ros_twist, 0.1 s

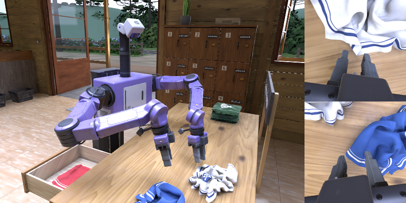R 523 -258 945, 23 12 -97, 47 -88 0, 37. L 567 -32 858, 23 -5 -97, -21 -98 0, 28. Base. Camera 910 -903 1414, -56 77 -29, 80 60 2

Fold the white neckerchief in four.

right_twist: {linear: {x: 0.000, y: 0.000, z: 0.000}, angular: {x: 0.00, y: 0.00, z: 0.00}}
right_gripper: {position: 0.037}
left_twist: {linear: {x: 0.024, y: -0.004, z: -0.083}, angular: {x: 0.00, y: 0.00, z: 0.00}}
left_gripper: {position: 0.028}
cmd_vel: {linear: {x: 0.000, y: 0.000}, angular: {z: 0.00}}
